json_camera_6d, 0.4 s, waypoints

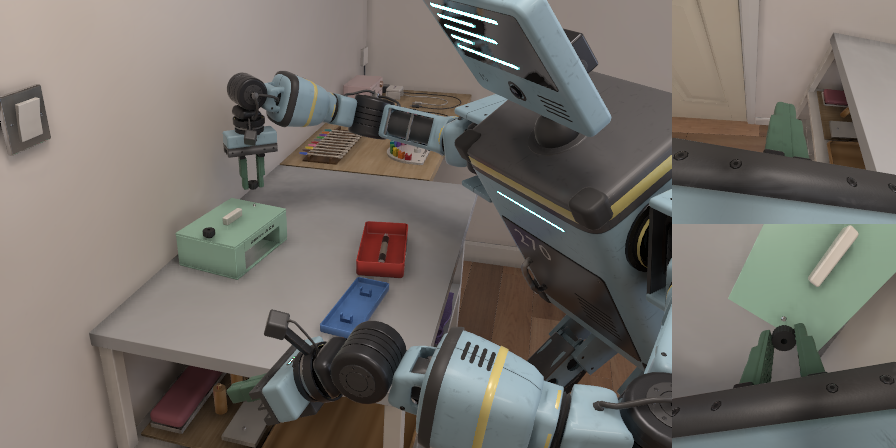R -188 -94 1480, 0 90 43, -93 16 -33, 24. L -125 218 848, -78 30 55, 42 -39 82, 0. Base. Camera 683, 0 -90 -43
{"right": {"position": [-0.188, -0.094, 1.480], "rotation": [0.370, 0.398, -0.839, -0.929, 0.163, -0.333], "gripper": 0.024}, "left": {"position": [-0.125, 0.218, 0.848], "rotation": [-0.461, -0.871, -0.173, 0.423, -0.387, 0.819], "gripper": 0.000}, "base": [0.000, 0.000, 0.000]}

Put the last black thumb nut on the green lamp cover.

{"right": {"position": [-0.188, -0.064, 1.495], "rotation": [0.493, 0.373, -0.786, -0.870, 0.219, -0.442], "gripper": 0.000}, "left": {"position": [-0.125, 0.218, 0.848], "rotation": [-0.461, -0.871, -0.173, 0.423, -0.386, 0.819], "gripper": 0.000}, "base": [0.000, 0.000, 0.000]}
